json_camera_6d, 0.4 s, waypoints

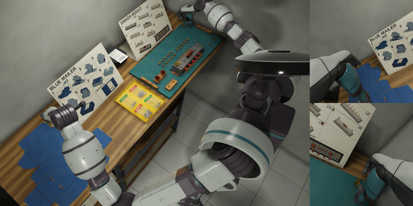R 224 -623 1930, -6 52 85, -70 -63 33, 24, tips 24 27 134, 25 89 135, 9 54 93. L -443 105 1195, -3 54 84, 86 45 -26, 119, tips 21 13 152, 30 -130 154, 6 -130 154. Base. Camera 1342, 3 -54 -84
{"right": {"position": [0.224, -0.623, 1.930], "rotation": [-0.708, 0.581, -0.402, -0.704, -0.629, 0.330], "gripper": 0.024, "thumb": [0.024, 0.027, 0.134], "index": [0.025, 0.089, 0.135], "middle": [0.009, 0.054, 0.093]}, "left": {"position": [-0.443, 0.105, 1.195], "rotation": [0.516, -0.714, 0.473, 0.856, 0.450, -0.255], "gripper": 0.119, "thumb": [0.021, 0.013, 0.152], "index": [0.030, -0.130, 0.154], "middle": [0.006, -0.130, 0.154]}, "base": [0.000, 0.000, 0.000]}

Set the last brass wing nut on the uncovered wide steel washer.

{"right": {"position": [0.221, -0.623, 1.935], "rotation": [-0.720, 0.571, -0.394, -0.691, -0.639, 0.337], "gripper": 0.025, "thumb": [0.024, 0.027, 0.134], "index": [0.025, 0.089, 0.135], "middle": [0.009, 0.054, 0.092]}, "left": {"position": [-0.443, 0.105, 1.195], "rotation": [0.517, -0.714, 0.473, 0.856, 0.450, -0.255], "gripper": 0.119, "thumb": [0.021, 0.013, 0.152], "index": [0.030, -0.130, 0.154], "middle": [0.006, -0.130, 0.154]}, "base": [0.000, 0.000, 0.000]}
